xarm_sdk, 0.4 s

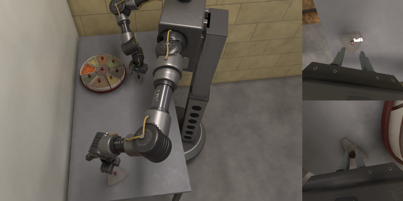R 283 -17 23, 0 -1 -100, 99 -14 0, 17. L 263 623 125, 1 0 -100, -3 -100 0, 44. Base. Camera 7 934 1257, 11 -53 -84, -98 -19 0
right.set_servo_cartesian([282.9, -17.3, 23.0, 179.8, 0.3, 81.9])
right.set_gripper_position(135)
left.set_servo_cartesian([262.9, 623.0, 124.9, -180.0, -0.5, -1.9])
left.set_gripper_position(342)
base.move(0.0, 0.0, 0.0)

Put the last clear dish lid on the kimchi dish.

right.set_servo_cartesian([283.1, -17.9, 33.0, 179.8, 0.3, 82.0])
right.set_gripper_position(2)
left.set_servo_cartesian([263.1, 623.3, 123.1, -180.0, -0.5, 1.6])
left.set_gripper_position(296)
